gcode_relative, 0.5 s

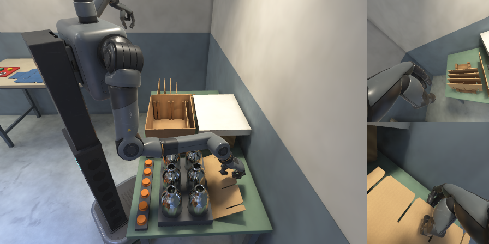R 372 -505 75, -8 5 -100, 79 -60 -10, 32, tips 17 24 107, 26 72 109, 6 73 125, -13 40 67. L 408 449 567, 0 0 -100, -100 0 0, 22, tips 17 -28 123, 25 -66 124, 6 -66 125, -13 -40 67. Base. Camera -174 -799 832, 51 61 -61, 77 -64 1

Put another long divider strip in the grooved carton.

T1 G91 G1 X-21.1 Y14.8 Z34.0 A0.0 B0.0 C0.0 S31.1
T2 G91 G1 X0.0 Y0.0 Z0.0 A0.0 B0.0 C0.0 S22.4
